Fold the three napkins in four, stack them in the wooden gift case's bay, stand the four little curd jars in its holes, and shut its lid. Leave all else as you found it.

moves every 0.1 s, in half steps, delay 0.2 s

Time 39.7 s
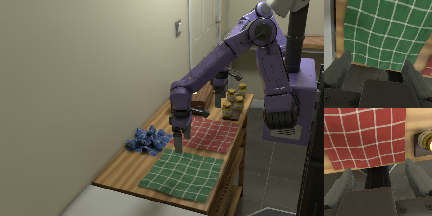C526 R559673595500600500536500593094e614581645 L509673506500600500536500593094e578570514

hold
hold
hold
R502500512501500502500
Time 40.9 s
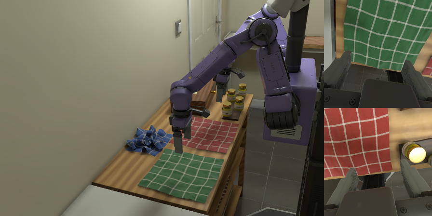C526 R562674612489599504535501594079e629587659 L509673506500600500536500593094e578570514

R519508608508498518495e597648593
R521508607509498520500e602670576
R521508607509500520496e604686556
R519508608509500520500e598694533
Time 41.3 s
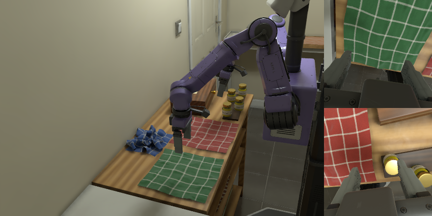C526 R565675627480598506534501594069e640602671 L509673506500600500536500593094e578570514

R520506610508500518495
R521506612510500517500
R524506613511500519495
R523508611511500519500
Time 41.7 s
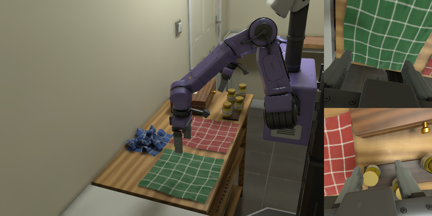C526 R568676645468594509532502595060e659639677 L509673506500600500536500593094e578570514

R523510611509500520496
R517518609508500518500e549622436
R512526603507500517500e534604438
R496542584507500512500e520570454
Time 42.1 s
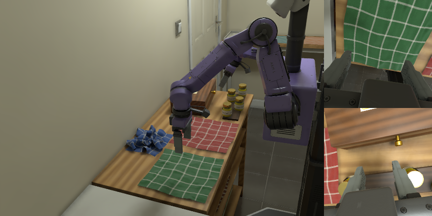C526 R571677660458590513531501595051e668657671 L509673506500600500536500593094e578570514

R483554560e512530477
R476556536e508504493
R477548520
R485532510
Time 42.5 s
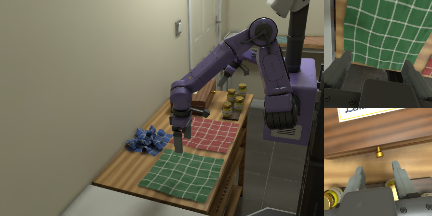C526 R570684673453587515531501595051e673669664 L509673506500600500536500593094e578570514

hold
hold
hold
hold
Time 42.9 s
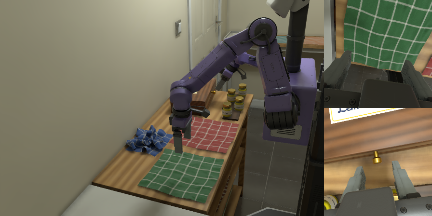C526 R568688674453587515531500595051e673669664 L509673506500600500536500593094e578570514

R496504500500500500497
R492510502500500500494
R488518502
R484526504500500500496
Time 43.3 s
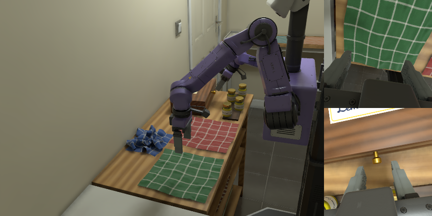C526 R567689675453587516531500595045e673669664 L509673506500600500536500593094e578570514

R481532503
R478536505500500500497
R478536505
R480534504
